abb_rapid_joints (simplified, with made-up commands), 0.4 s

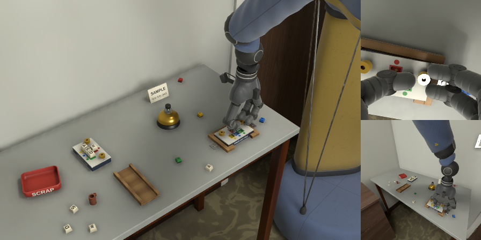R joints 103 24 136 137 43 -25 -7, 254 -545 24, -1 0 -100, -67 74 0, 14, tips 0 -19 158, 15 18 160, -15 17 160. Torso joints 785. Camera 1293 -825 919, -77 7 -64, 9 100 0
MoveAbsJ [102.6,23.8,135.6,137.0,42.7,-24.9,-6.7], v10, fine, tool0;
g_MoveTo 13.9;
Set_thumb [0.0,-18.8,158.5];
Set_index [15.2,17.9,160.1];
Set_middle [-15.2,17.4,160.4];
Set_torso [784.9];

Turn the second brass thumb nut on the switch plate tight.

MoveAbsJ [101.1,22.1,134.9,137.0,44.8,-25.1,-51.6], v20, fine, tool0;
Set_thumb [0.0,-18.6,158.5];
Set_index [15.2,18.2,160.4];
Set_middle [-15.2,17.7,160.4];
